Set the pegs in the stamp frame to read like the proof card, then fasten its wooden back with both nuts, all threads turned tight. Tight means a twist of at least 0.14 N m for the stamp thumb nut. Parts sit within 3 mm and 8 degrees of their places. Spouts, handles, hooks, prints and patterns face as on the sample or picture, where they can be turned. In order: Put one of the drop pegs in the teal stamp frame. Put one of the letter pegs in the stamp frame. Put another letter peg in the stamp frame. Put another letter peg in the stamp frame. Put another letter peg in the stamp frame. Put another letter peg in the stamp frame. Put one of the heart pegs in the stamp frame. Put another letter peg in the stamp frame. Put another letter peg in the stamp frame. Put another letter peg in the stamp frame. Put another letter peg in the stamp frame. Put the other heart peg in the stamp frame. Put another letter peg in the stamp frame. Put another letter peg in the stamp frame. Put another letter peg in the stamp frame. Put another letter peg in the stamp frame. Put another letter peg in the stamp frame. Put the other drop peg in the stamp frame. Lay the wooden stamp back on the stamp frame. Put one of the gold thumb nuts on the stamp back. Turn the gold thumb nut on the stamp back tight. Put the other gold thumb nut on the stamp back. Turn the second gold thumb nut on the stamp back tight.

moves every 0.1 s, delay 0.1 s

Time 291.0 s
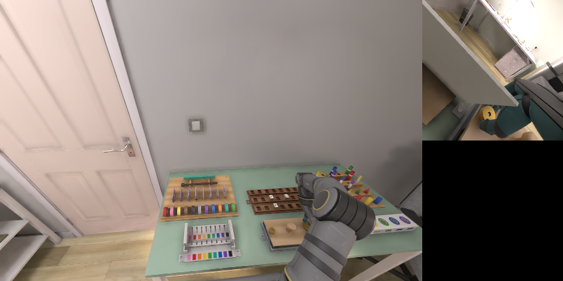C533 R605667332500600500505500400019t510522604i518554605m503554605e572580298

hold
Rt504512497i500493498m500496498
Rt499500500i500499500m500500501
R500500501500499500500t499499500i500501500m500501500
R500500501500498500500t500499500i499502500m500502500
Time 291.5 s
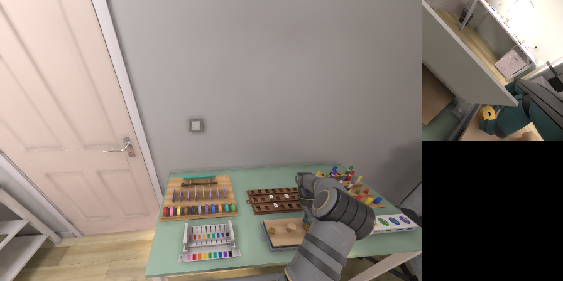C533 R605667332500600500505500400021t509521604i518555605m503555606e572580298

R500500501500491500500t501499500i500502500m500502500
R500500500500481500500t501498500i500503500m500503500
R500500500500469500500t502496500i500505500m500505500
R500499500500458500500t502498500i500503500m500504500
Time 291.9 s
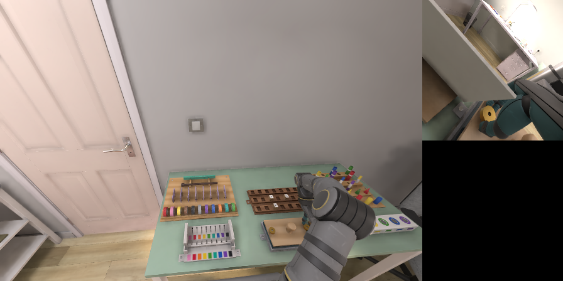C533 R605668332500600500516500401026t510519604i518558605m503558605e570578297

R500499500500451500500t502499500
R500499501500446500500e485476479
R499499500500454500500
R499499501500469500500
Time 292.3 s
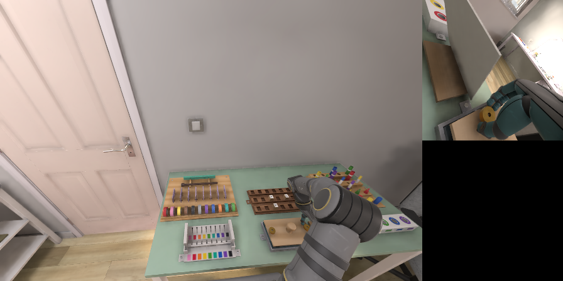C533 R606667332500600500564500423030t512517604i518560605m503561606e566571292

hold
R500500501
hold
hold
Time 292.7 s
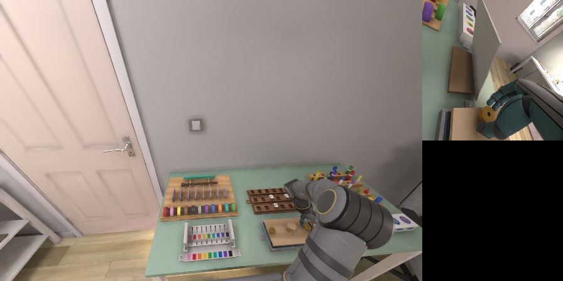C533 R605667332500600500577500437030t512517604i518560605m503561606e564569290

R499500500t501504500i500497500m500497500
R499500499t501506500i500495500m500494500
Ri500495500
Rt501500500i500495500m500494500
Rt500499500i500499500m500494500
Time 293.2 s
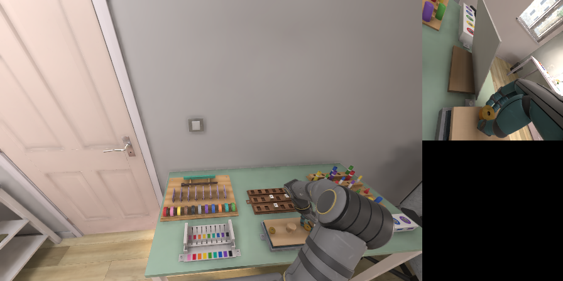C533 R605667332500600500577500437023t513520605i518556606m503556606e564569290

Rm500494500
R500500501500502500500t500507499i500496499m500499499
R500500501500504500500t501516496i499491497m500498498
R500500501500507500500t501519495i499489497m501497497
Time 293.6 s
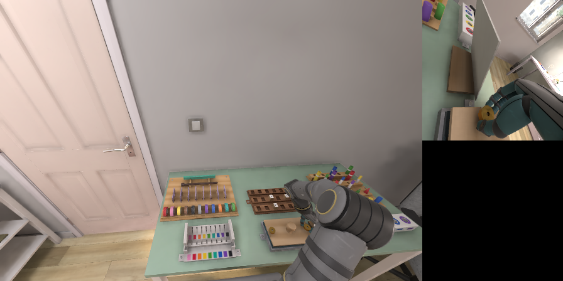C533 R605667332500600500577500436021t513520605i518555605m503553606e564569290

R500500500500511500500t501516496m501495498
R500500500500518500500t501516496m500494498
R500500500500525500500m500494498
R499500500500530500500
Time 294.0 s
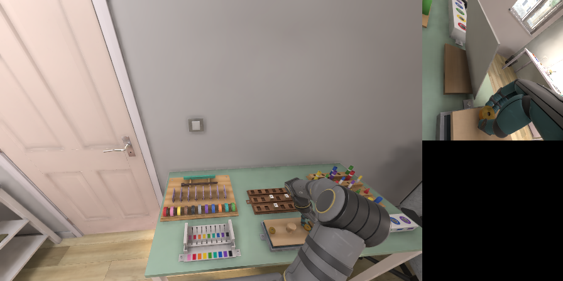C533 R605667332500600500565500424019t511522604i518554605m503554605e566571292

R499500500500533500500t504517495i500489496
R499500500500533500500t506519494i499488496m500493497
R499500500500533500500t507521493i499487495m500492496
R499499500500530500500t508522492i498487495m500491496
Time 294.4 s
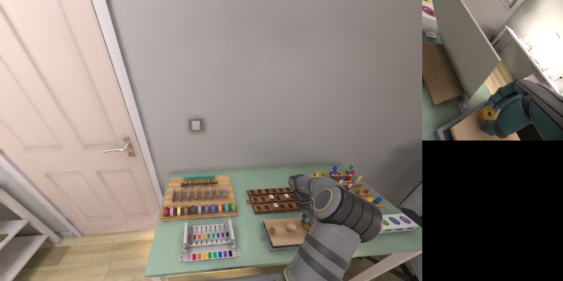C533 R605667332500600500538500408019t509522604i519553605m503554605e568575295

R498499500499526500500t508522493
R498499500499521500500t509522493
R498499500500517500500
Rt511522493
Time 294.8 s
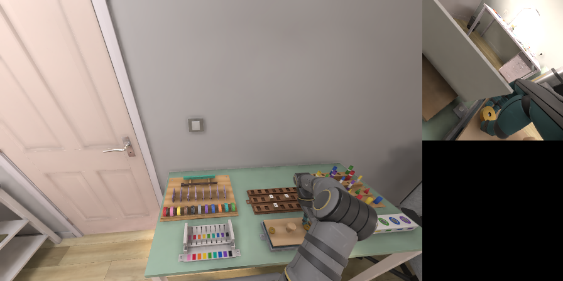C533 R605667331500600500510500400019t508522604i518553605m503554605e571579297

R498500500500506500500
hold
Rt513523493
hold
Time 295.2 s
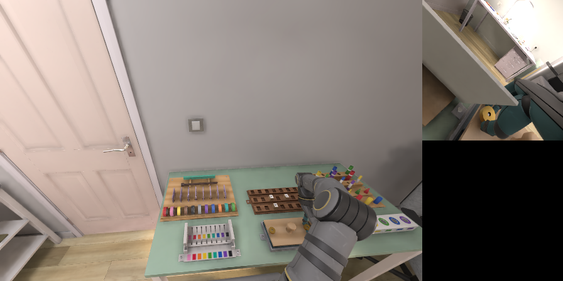C533 R605667331500600500505500400019t508522604i518553605m503554605e572580298

hold
Rt507512497i499493498m500496498
Rt499500500i500499500m500500501
Rt500499500i500501500m500501500
Rt500499500i500502500m500502500
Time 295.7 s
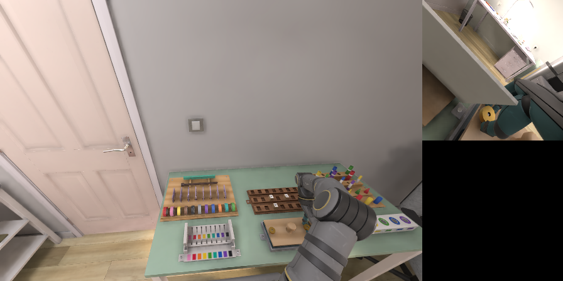C533 R605667331500600500505500400021t507521604i518554605m503554606e572580298

Rt501498500i500502500m500502500
Rt501498500i500503500m500503500
Rt503496500i499505500m500505500
Rt504498500
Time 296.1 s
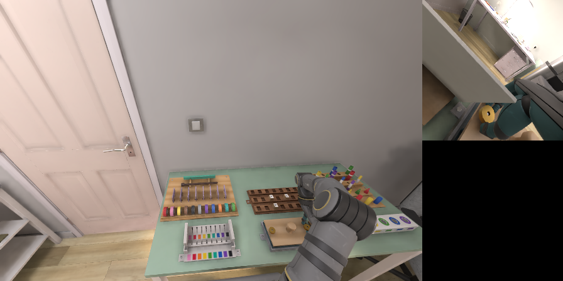C533 R605667331500600500504500400026t507519604i518557605m503557606e572580298

Rt504500500
Ri500501500m501501500
Rt502501500
hold
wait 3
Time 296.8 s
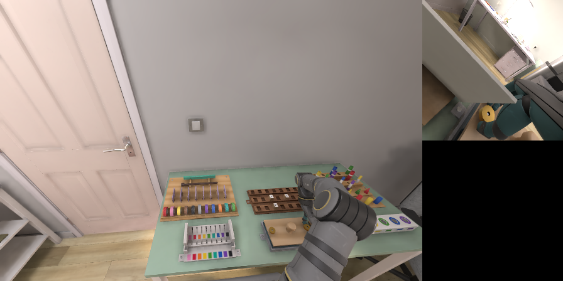C533 R605667331500600500505500400030t512518604i518560605m504560605e572580298

R500499500500498500500
R500499500500495500500
R500499501500486500500
R500500501500476500500
R500500501500463500500
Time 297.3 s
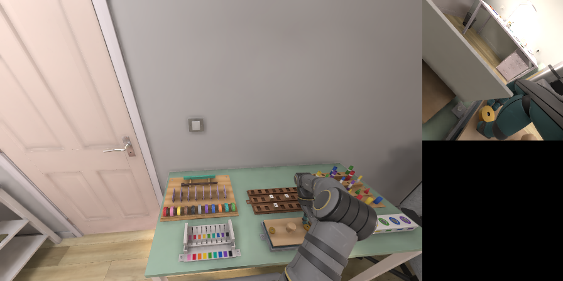C533 R605667332500600500516500401030t512518604i518560605m504560605e571578297

R501500500500454500500
R501499500500448500500
R500499500500448500500
R499499501500461500500
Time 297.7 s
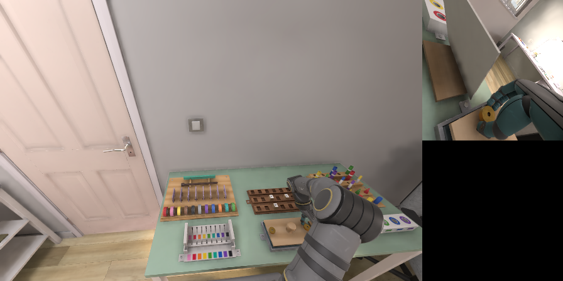C533 R605667332500600500563500422030t513518604i518560605m504560605e566571293

hold
hold
R500500500
hold
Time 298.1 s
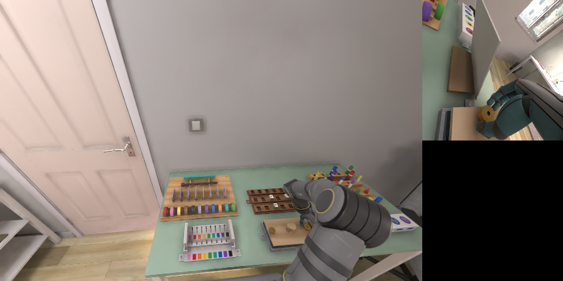C533 R605667332500600500577500436030t513518604i518560605m504560605e564569291

hold
Rt500504500i500495500m500495500
hold
Rt500504500i500495500m500495500
Rt500499500i500495500m500494500
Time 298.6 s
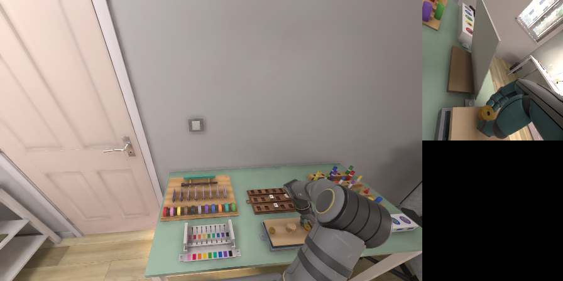C533 R605667332500600500577500436024t513520604i518557605m504556606e564569290

Ri500499500m500494500
Rm500494500
Rt500506499i500496499m500499499
Rt501514497i500491498m500498498
Rt501514497m500497498
Rt501515497i499490497m500495498
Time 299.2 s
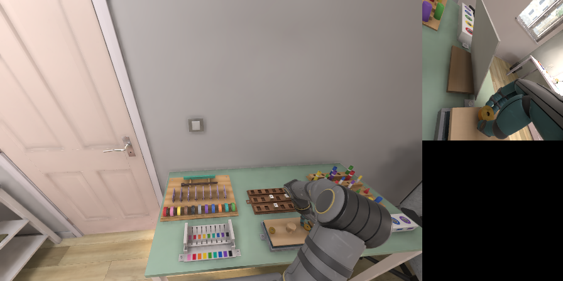C533 R605667332500600500577500436021t513520604i518555605m504553606e564569290

Rt501515496i499489496
hold
Rm500495498
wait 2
R500499500500502500500
R500499500500505500500
R500500500500509500500
R500500500500515500500
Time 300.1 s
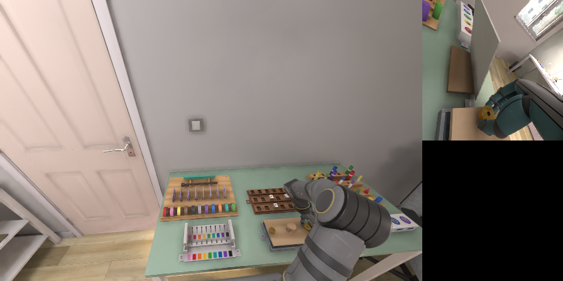C533 R605667332500600500575500434019t512521604i518554605m503552605e564569291

R500500500500522500500
R500499500500528500500
R500499500500532500500t504515496i499490497
R499499500500533500500t506518495i499489497m500494497
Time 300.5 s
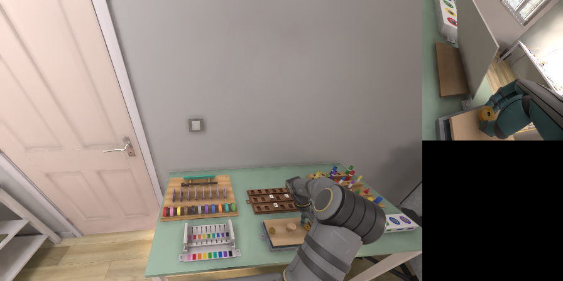C533 R605667332500600500558500418019t509521604i518553605m503553605e566572293

R499500500500533500500t508520494i499488496m501492496
R499500500500531500500t509521493i499487495
R499500500500528501500t511521494
R499499501500524501500t513520494
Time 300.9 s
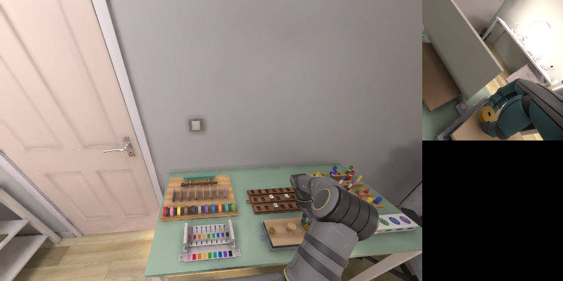C533 R605667331501600500527500404018t505522603i518552605m504553605e569576296

R499499501500520500500t515521494
R498499500500514500500
R498499500
Rt516521493i498489496m499490496
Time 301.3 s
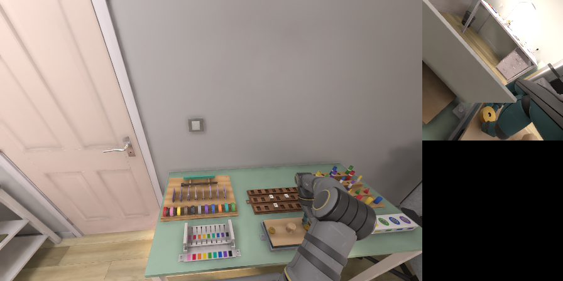C533 R605667332500600500506500400018t506522604i519552605m504554605e571580298

hold
Rt517522493
hold
Rt512517495i499491497m500493497
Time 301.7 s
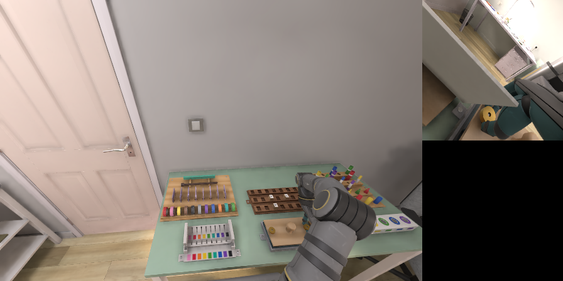C533 R605667331500600500505500400018t507522604i518552605m503553605e571580298

Rt504506499i499497499m500498499
Rt499500500i500501500m500501500
Rt500499500i500501500m500501500
Rt501498500i500502500m500502500
Rt502498500i499502500m500502500
Rt503496500i499506500m500505500
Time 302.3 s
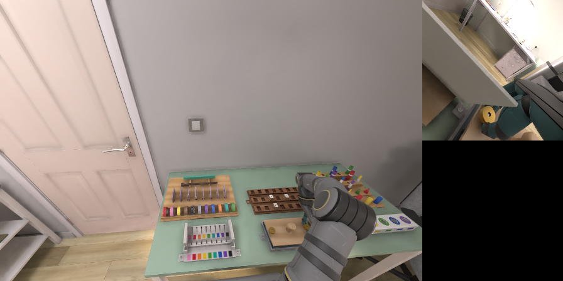C533 R605667332500600500505500400022t505520604i519554605m503555605e571580298

Rt504498500i499507500
Rt505499501i499506500
Ri499502501
hold
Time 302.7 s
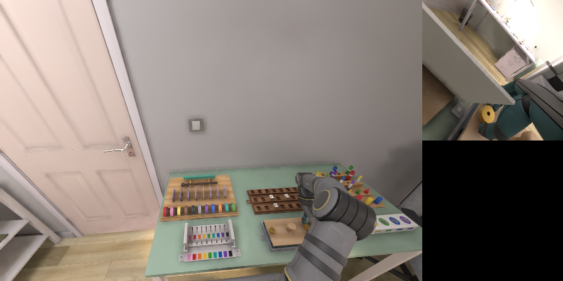C533 R605667332500600500504500400031t510517604i518561605m503560605e571580298

Rt502501500i500499500
hold
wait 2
R500494500t500497500i500503500m500503500
R500487500t500492500i500508500m500508500
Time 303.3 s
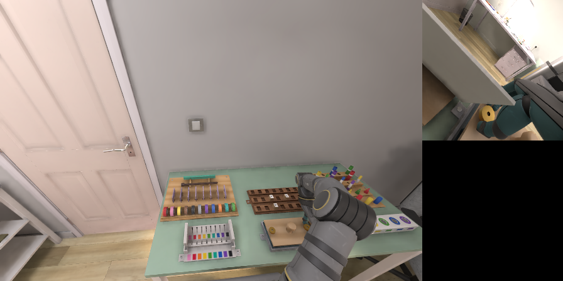C533 R605667332500600500505500400031t513518604i518561605m503561605e571580298

R500474500t500493500i500507500
R499462500
R497454498
R492450493
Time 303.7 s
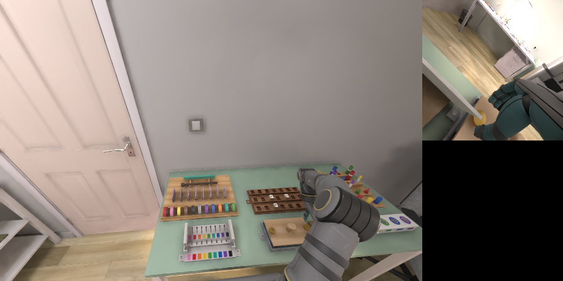C533 R605659331500600500505500400044t512511604i518568605m503568605e570577296

R483450484
R476451477
R475459477
R480469482
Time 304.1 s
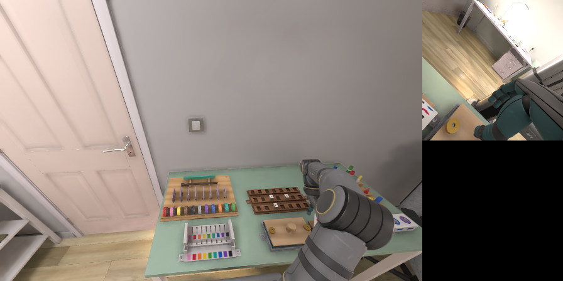C533 R600643327500600501505501400045t512511604i518568605m503568605e563568290

R488482489
hold
hold
hold
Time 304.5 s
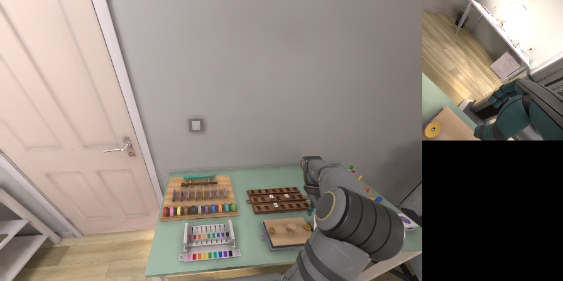C533 R596637323500600500505500400045t512511604i518568605m503568605e558563284

hold
hold
hold
hold
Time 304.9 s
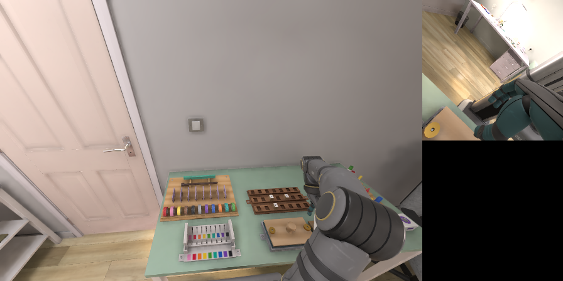C533 R596637323500600500505500400045t512511604i518568605m503568605e558563284

hold
hold
hold
hold
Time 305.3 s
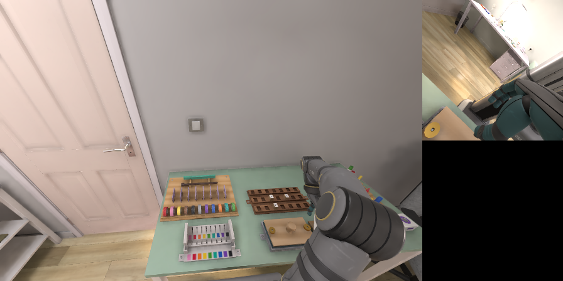C533 R596637323500600500505500400045t512511604i518568605m503568605e558563284

done
